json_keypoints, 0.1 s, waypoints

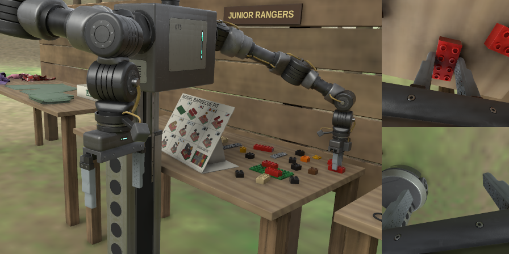R 397 -594 252, 0 0 -100, 0 -100 0, 110. L 528 565 23, 0 0 -100, 16 99 0, 31. Base. Camera 896 -1068 541, -56 80 -23, 82 58 3
{"right": {"points": [396.9, -594.6, 372.5, 396.9, -529.5, 252.5, 396.4, -659.5, 252.4]}, "left": {"points": [528.1, 564.5, 142.7, 532.2, 589.5, 22.7, 524.2, 539.5, 22.7]}, "base": [0.0, 0.0, 0.000]}

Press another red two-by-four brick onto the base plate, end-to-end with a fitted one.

{"right": {"points": [396.5, -594.9, 372.3, 397.0, -529.7, 252.4, 396.0, -659.7, 252.2]}, "left": {"points": [524.8, 562.0, 159.5, 526.6, 571.9, 39.5, 523.4, 552.2, 39.5]}}
